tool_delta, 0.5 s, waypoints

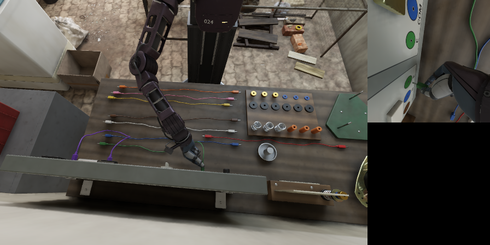R 49 676 88, 75 22 -63, -26 97 3, 0, tips 14 31 105, 13 49 106, 6 37 53, -8 37 47, -18 36 43. Base. Camera 739, -2 93 36, 100 3 0

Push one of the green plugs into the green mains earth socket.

R502500501500501499500t501511496i502488496m500500500r500500500l500500499 B500500500
